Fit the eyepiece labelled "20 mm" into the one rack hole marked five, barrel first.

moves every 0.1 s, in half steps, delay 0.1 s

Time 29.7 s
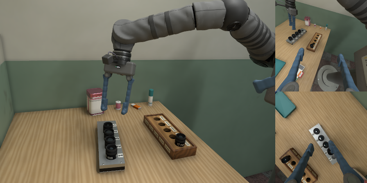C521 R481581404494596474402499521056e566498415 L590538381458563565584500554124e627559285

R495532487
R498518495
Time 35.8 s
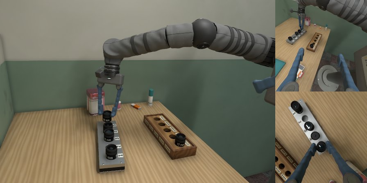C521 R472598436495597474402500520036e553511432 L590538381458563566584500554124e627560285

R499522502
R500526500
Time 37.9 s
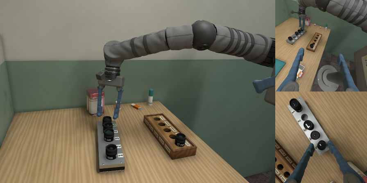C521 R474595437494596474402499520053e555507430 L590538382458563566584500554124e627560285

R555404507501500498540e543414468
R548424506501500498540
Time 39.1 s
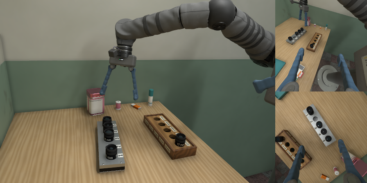C521 R483578438494597475402500520124e562494424 L590538381458563566584500554124e627560285

hold
hold
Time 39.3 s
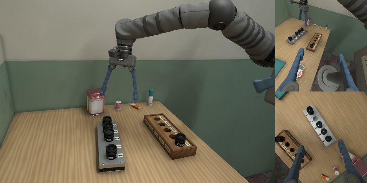C521 R483578438494597475402500520124e562494424 L590538381458563566584500554124e627560285

done
